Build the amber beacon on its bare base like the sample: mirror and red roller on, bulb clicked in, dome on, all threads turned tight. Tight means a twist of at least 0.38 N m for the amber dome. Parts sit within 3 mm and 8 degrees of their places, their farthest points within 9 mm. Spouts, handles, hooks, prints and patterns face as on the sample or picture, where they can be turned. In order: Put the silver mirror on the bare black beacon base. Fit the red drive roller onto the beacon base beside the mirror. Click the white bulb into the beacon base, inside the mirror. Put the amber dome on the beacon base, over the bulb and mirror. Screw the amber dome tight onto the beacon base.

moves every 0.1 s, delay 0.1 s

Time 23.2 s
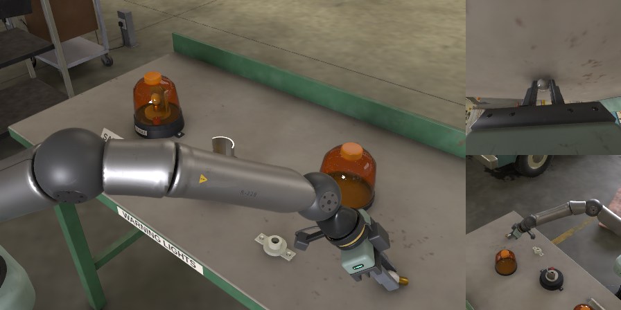C538 R567664370563577489517500599024e445589363

R469478519502510507500
R463477524504517512500
R460479527506523517500
R460481529508527519500
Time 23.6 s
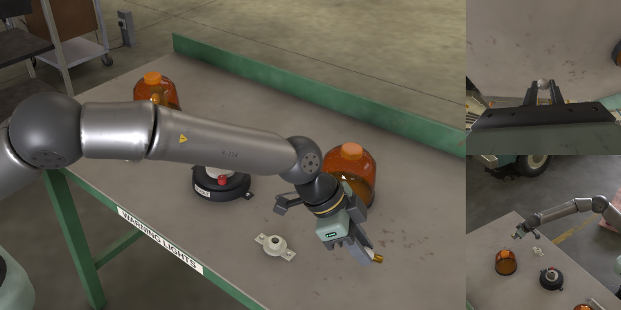C538 R554654379550584482536499593024e439579371

R461481530510528518500
R462482531512529517500
R462482532514529516500e503503508
R463482533516528515500
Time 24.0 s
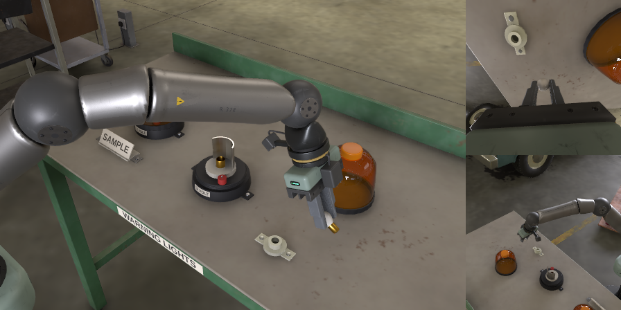C538 R537646392519597482571499570024e440578377

R463481533518529513500
R464481535519529511500
R465481535520529509500
R466482536520528506500
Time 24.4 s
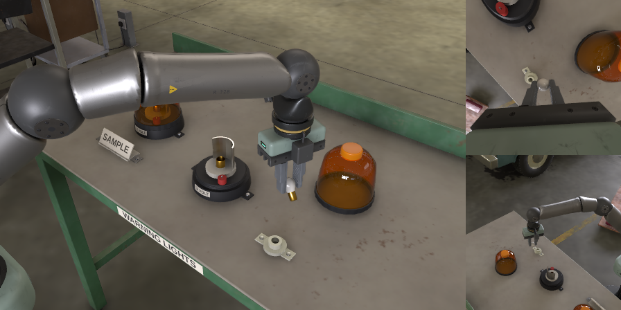C538 R521638407499600505594499534024e434573375

R467482537521528504500
R468484537522529502500
R468487537522529500500
R468491537520527497500
